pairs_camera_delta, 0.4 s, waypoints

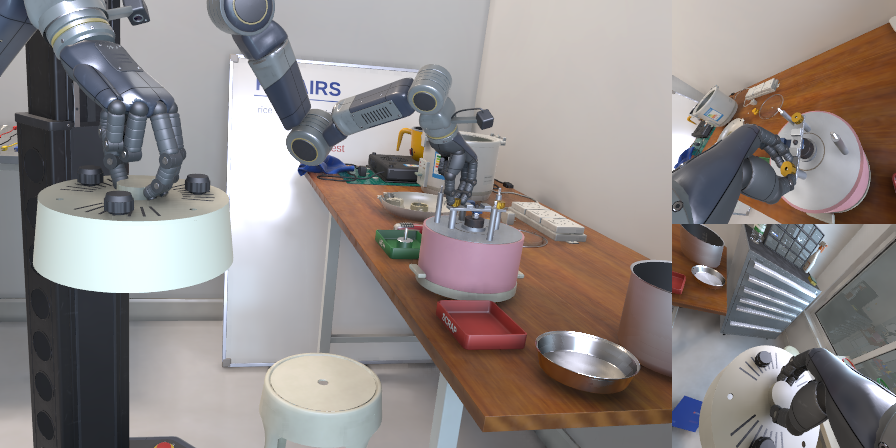R -202 -45 645, -9 96 28, 89 20 -41, 32, tips 14 23 124, 23 70 125, 6 71 125, -10 43 56, -22 42 51. L 234 -52 1233, -9 96 28, -68 15 -72, 15, tips 15 -33 124, 24 -62 125, 6 -63 125, -10 -42 56, -22 -42 51. Base. Camera 460, 9 -96 -28

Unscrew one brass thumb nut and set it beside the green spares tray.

R: position x=+0 y=+0 z=+0 grip=-15 thumb thumb_x=+3 thumb_y=+26 thumb_z=-8 index index_x=-2 index_y=-14 index_z=-4 middle middle_x=+0 middle_y=-13 middle_z=-5 ring ring_x=+0 ring_y=+0 ring_z=+0 little little_x=+1 little_y=-1 little_z=+1 | L: position x=+1 y=-3 z=+1 rotation rx=-1.1 ry=+12.3 rz=+3.7 grip=+4 thumb thumb_x=+0 thumb_y=+3 thumb_z=+0 index index_x=+0 index_y=-2 index_z=+0 middle middle_x=+0 middle_y=-3 middle_z=+0 ring ring_x=+0 ring_y=+1 ring_z=+1 little little_x=+1 little_y=+1 little_z=+0 | base forward=+0 left=+0 turn_left=+0.0
